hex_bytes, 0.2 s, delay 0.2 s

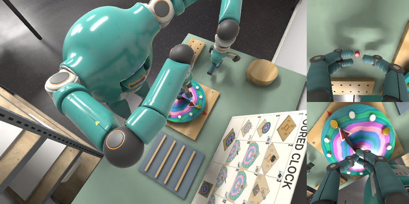R 43 659 343, 0 100 1, -92 1 -38, 0, tips 0 -6 145, 12 3 146, -12 3 146. L 213 727 498, -1 100 0, -54 0 -84, 19, tips 0 19 129, 12 -17 131, -12 -17 130. Base. Camera 1594, -9 90 42, 100 10 0

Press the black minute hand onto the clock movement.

7FB7FE81F80B800803FFF80075289180088F86C80088E86D800800800800800800D8C800800800800800800800800800800800800
